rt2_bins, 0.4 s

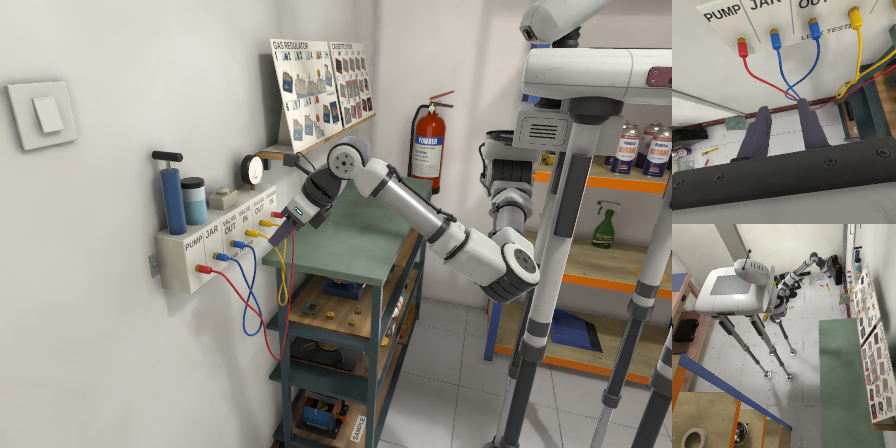R 633 445 1041, 63 5 -77, 8 -100 0, 31. Base. Camera 212 1122 1392, 37 -85 -38, -91 -41 1

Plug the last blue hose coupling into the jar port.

1 128 128 128 128 128 128 183 128 128 128
